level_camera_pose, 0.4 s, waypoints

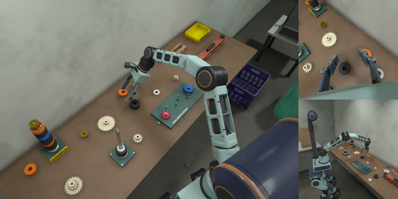R -121 973 764, -51 84 -18, -33 0 94, 78. Base. Camera 1071, 1 80 59, 100 -1 0
R470743441449584482467500594078 B500500500

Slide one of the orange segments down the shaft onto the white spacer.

R468748458448584482467500594078
